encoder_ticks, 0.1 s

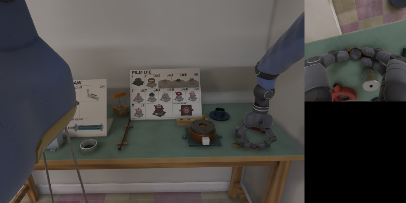R joints 82 75 -122 85 -50 1 20, 572 -754 832, -1 0 -100, 15 99 0, 34, tips 0 -29 159, 15 27 160, -15 27 160. Torso joints 908. Base. Camera -254 -434 1410, 90 15 -41, 15 -99 -4
2980,2900,657,3017,1477,2057,2275,34,0,-29,159,15,27,160,-15,27,160,908,0,0,2048

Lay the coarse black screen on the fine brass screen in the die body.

2980,2899,657,3017,1477,2056,2275,23,0,-23,159,15,22,160,-15,22,160,908,0,0,2048
